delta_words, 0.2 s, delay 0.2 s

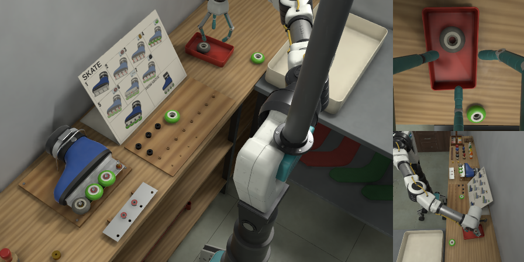R 127 1391 1538, -3 100 8, 86 -2 51, 74, tips 0 -43 200, 38 22 199, -38 22 199. Base. Camera 1487, 3 80 60, 100 -4 0

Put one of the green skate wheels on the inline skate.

R right 126 up 3 near 25 tipnear 3 cw 3 open 1t500500500i500500501m499500501 B500500500
